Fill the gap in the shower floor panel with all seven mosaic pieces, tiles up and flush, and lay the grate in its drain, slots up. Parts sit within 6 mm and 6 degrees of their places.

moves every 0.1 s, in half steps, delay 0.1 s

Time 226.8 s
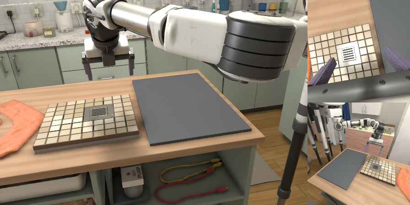C527 R462569432490588547598500520110e532527340

hold
hold
hold
hold
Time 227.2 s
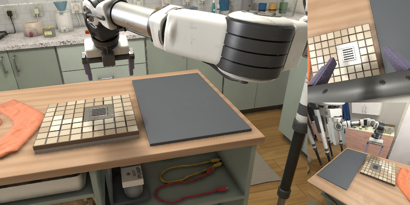C527 R462569432490588547598500520110e532527341

done
